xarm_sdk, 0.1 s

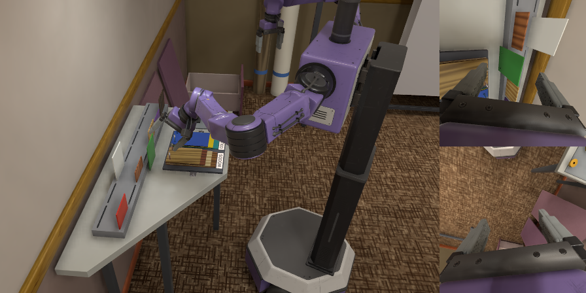R 383 -291 257, 0 0 -100, 62 79 1, 94. L 507 366 144, 58 24 -78, 73 26 63, 94. Base. Camera -114 1199 935, 34 -70 -63, -89 -45 2
right.set_servo_cartesian([382.7, -291.3, 257.1, 179.7, -0.1, 141.9])
right.set_gripper_position(850)
left.set_servo_cartesian([507.2, 365.8, 144.0, 141.0, -1.4, 110.6])
left.set_gripper_position(850)
base.move(0.0, 0.0, 0.0)

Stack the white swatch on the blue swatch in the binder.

right.set_servo_cartesian([382.9, -291.2, 257.0, 179.7, -0.1, 141.9])
left.set_servo_cartesian([536.7, 406.6, 159.7, 143.7, 22.0, 139.3])
base.move(0.2, 0.0, 0.0)
